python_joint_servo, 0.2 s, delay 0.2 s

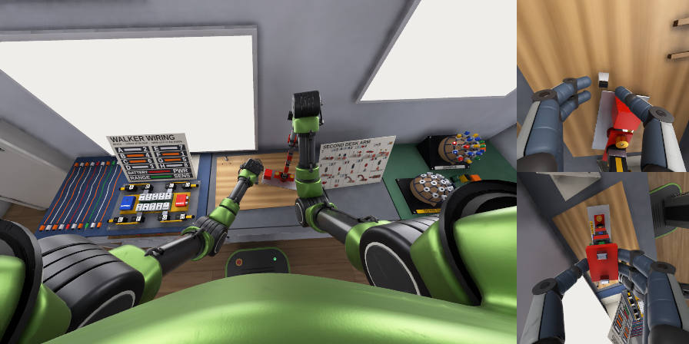R joints -5 22 116 -15 -102 -164, 573 -201 1126, -4 1 -100, -95 31 4, 33, tips 0 -25 145, 12 26 146, -12 26 146. L joints -29 16 66 -14 -45 -158, 566 -30 802, 0 0 -100, 97 -24 0, 34, tips 0 26 145, 12 -25 147, -12 -25 147. Torso joints 715. Base. Camera 100 -6 1703, 49 -4 -87, -8 -100 0
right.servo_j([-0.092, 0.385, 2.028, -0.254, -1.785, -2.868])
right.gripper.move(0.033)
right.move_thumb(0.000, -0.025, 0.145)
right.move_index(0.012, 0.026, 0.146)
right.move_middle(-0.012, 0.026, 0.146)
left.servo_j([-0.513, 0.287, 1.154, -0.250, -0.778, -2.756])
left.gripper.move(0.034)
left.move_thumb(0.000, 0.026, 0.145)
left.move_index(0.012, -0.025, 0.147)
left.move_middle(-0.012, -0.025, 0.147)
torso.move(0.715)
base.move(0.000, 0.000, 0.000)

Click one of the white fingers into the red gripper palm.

right.servo_j([-0.095, 0.374, 2.031, -0.253, -1.768, -2.873])
right.gripper.move(0.018)
right.move_thumb(0.000, 0.005, 0.132)
right.move_index(0.012, -0.003, 0.134)
right.move_middle(-0.012, -0.003, 0.135)
left.servo_j([-0.511, 0.305, 1.075, -0.256, -0.718, -2.749])
left.gripper.move(0.022)
left.move_thumb(0.000, 0.021, 0.144)
left.move_index(0.012, -0.020, 0.146)
left.move_middle(-0.012, -0.020, 0.146)
